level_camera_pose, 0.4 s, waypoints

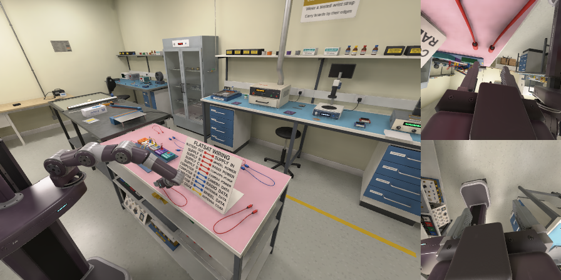R -650 557 168, 0 100 0, -34 0 -94, 94. L -327 710 814, -62 56 55, -67 -1 -74, 51. Base. Camera 773, -2 47 88, 100 3 0
R338639292500600500466500406094 L418678454438556555433499426051 B500500500

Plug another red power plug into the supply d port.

L417680455439556556432499427024
